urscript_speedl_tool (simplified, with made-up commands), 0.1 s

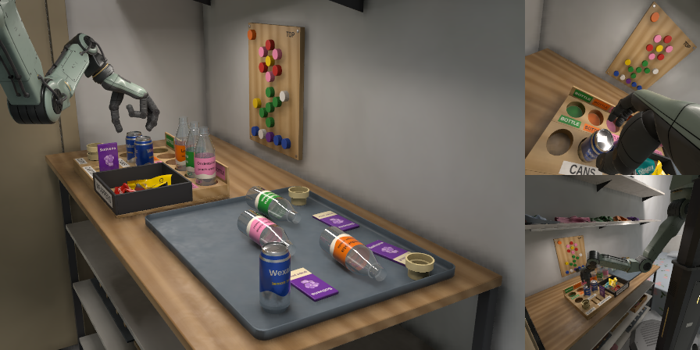R -382 376 1645, 2 100 1, 97 -2 26, 67, tips 20 13 149, 31 99 150, 8 99 150, -13 48 79. Base. Camera 523, 0 31 95, 100 0 0

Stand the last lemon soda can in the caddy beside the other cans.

speedl(in_tool([-0.197, 0.042, -0.098, 0.08, 0.05, 0.00]), a=5)
rq_move(104)
set_thumb([0.000, 0.000, 0.000])
set_index([0.000, 0.000, 0.000])
set_middle([0.000, 0.000, 0.000])
set_ring([0.000, 0.000, 0.000])
set_base([0.000, 0.000, 0.00])
